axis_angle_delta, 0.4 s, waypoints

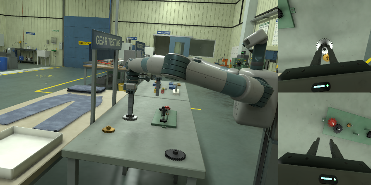R 665 -283 137, -1 0 -100, -25 97 0, 44. L 685 248 124, 0 0 -100, -22 97 0, 25. Base. Camera 285 1348 471, 30 -93 -20, -94 -32 7

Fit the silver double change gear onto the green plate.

right position: 3.4 -2.8 1.9; rotation: 0.00 -0.45 0.89 0.6
left position: -3.4 -11.5 1.5; rotation: -0.90 -0.37 -0.21 0.3; gripper: 0.0
base: 0.0 -0.1 0.0
